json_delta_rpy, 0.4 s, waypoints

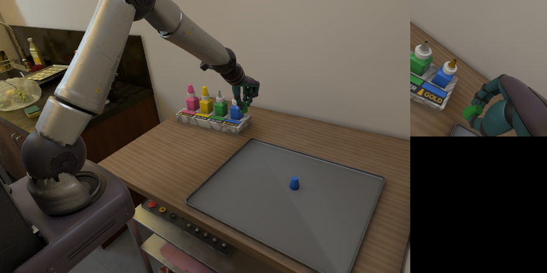R 698 -38 157, 4 0 -100, 100 -1 4, 15, tips 15 31 124, 23 61 125, 6 60 125, -10 43 56, -22 42 51. Base. Camera -98 -552 627, 63 57 -53, 62 -78 -11

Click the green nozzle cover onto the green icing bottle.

{"arm": {"position": {"x": 52.8, "y": 109.9, "z": 24.0}, "rotation": {"roll": -0.1, "pitch": -0.4, "yaw": 2.6}, "grip": 0.00, "thumb": {"thumb_x": 0.5, "thumb_y": 20.0, "thumb_z": -7.0}, "index": {"index_x": -1.3, "index_y": -9.5, "index_z": -2.8}, "middle": {"middle_x": -0.5, "middle_y": -10.7, "middle_z": -4.3}, "ring": {"ring_x": -0.1, "ring_y": 0.3, "ring_z": -0.2}, "little": {"little_x": 0.4, "little_y": 0.0, "little_z": 0.0}}, "base": {"forward": -0.2, "left": 0.1, "turn_left": 0.0}}
